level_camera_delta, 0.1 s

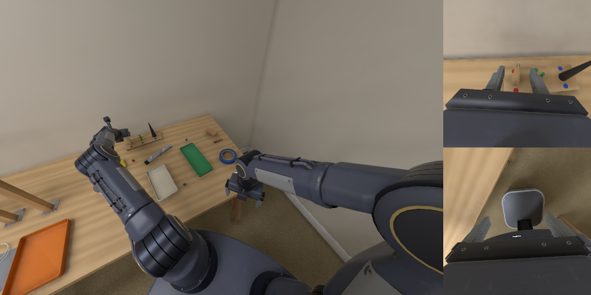R 83 563 246, 0 100 0, 93 0 -38, 110. L -623 638 698, -26 64 72, 94 -1 35, 51. Base. Camera 755, 0 74 68, 100 0 0

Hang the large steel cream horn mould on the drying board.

R500500500500500500500 L501495497 B500500500
